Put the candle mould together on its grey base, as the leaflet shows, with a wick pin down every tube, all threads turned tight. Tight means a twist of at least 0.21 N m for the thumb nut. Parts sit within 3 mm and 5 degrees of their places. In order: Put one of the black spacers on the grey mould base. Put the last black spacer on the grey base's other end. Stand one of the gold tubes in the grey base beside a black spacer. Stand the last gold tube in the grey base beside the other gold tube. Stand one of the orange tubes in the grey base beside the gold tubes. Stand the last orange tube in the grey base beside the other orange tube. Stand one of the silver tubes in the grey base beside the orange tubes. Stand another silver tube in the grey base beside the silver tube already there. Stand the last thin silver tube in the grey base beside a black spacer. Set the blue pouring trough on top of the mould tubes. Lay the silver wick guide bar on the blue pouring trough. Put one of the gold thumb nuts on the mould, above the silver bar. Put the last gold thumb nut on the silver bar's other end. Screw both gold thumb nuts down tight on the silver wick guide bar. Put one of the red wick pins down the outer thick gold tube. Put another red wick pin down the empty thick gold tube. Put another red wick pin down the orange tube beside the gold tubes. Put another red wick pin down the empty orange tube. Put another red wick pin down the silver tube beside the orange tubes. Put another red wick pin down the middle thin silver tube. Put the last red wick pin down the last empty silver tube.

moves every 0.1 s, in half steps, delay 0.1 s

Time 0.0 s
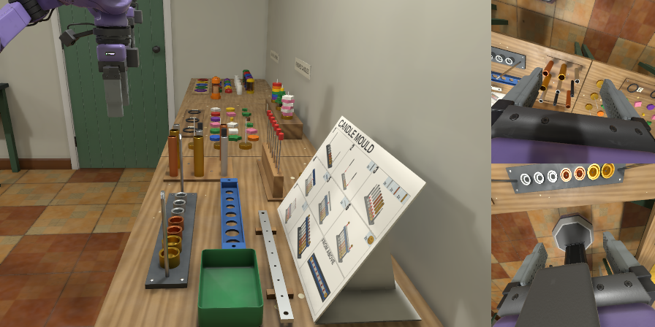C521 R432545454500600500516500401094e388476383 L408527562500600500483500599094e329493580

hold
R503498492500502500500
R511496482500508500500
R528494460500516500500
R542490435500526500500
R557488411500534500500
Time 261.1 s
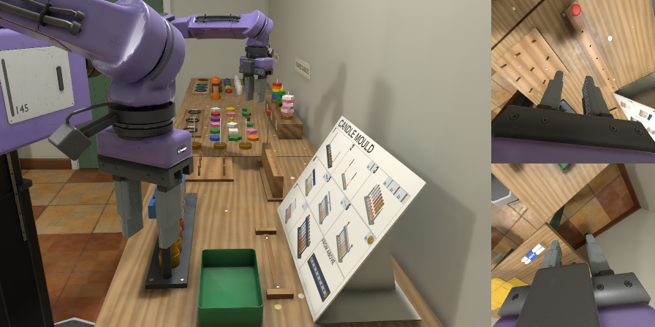C521 R469560355500600500591500459042e390486373 L506560561500600499577500436033e428509593

L555528589
L541536564
L522536537
L510528512
hold
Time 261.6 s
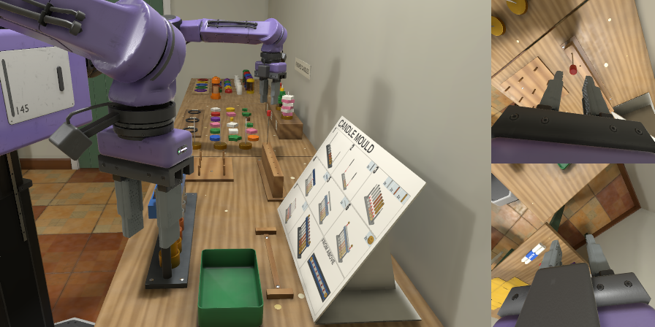C521 R469560355500600500591500459042e390486373 L517566579500600499577500436033e434511589

L500506500
hold
hold
hold
L500506500
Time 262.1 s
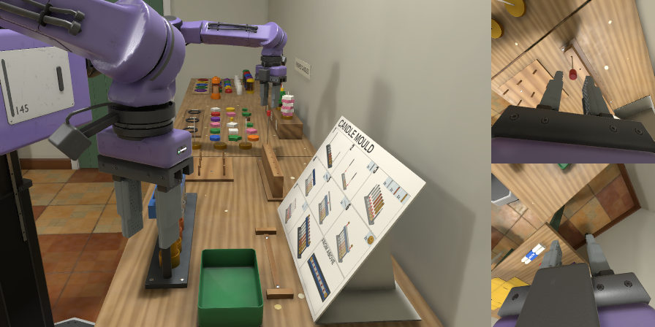C521 R469560355500600500591500459042e390486373 L517568579500600500577500436033e434512589

L500514500
L500528500
L500538500500500500490
L500536500
L498526500
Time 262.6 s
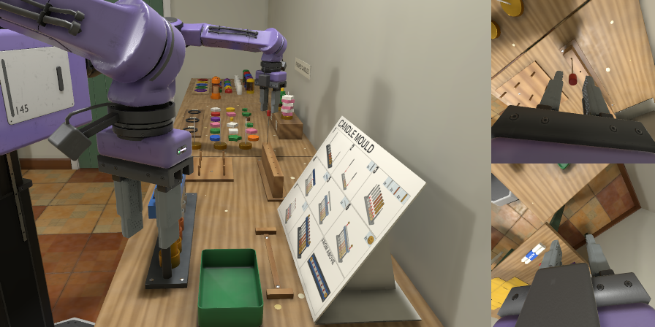C521 R469560355500600500591500459042e390486373 L517574579500600500577500436033e434513589

L500512500
hold
hold
hold
L498500500500500500482
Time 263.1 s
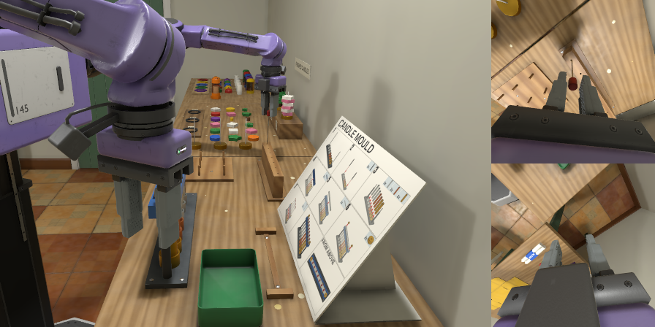C521 R469560355500600500591500459042e390486373 L517576579500600500577500436023e434514589

hold
hold
hold
L500494498
L500482500
L500458500
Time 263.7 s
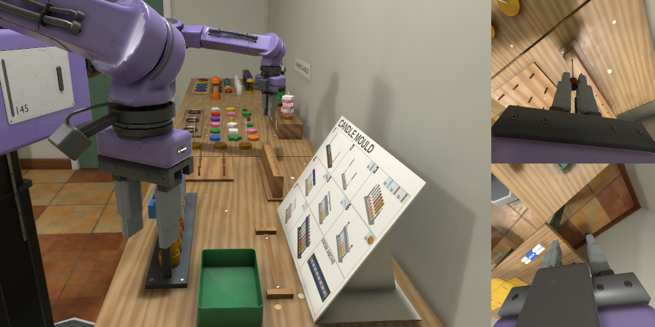C521 R469560355500600500591500459042e390486373 L517576579500600500577500436013e434514590

L500430500
L500406498
L499390496
L487388479e497470493
L469398456
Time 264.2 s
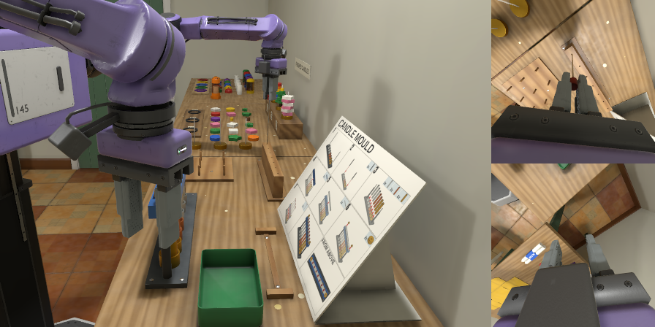C521 R469560355500600500591500459042e390486373 L517560579501600500577500436013e433509589

L451418434
L439434420
L433448411
L432456406
L430464404
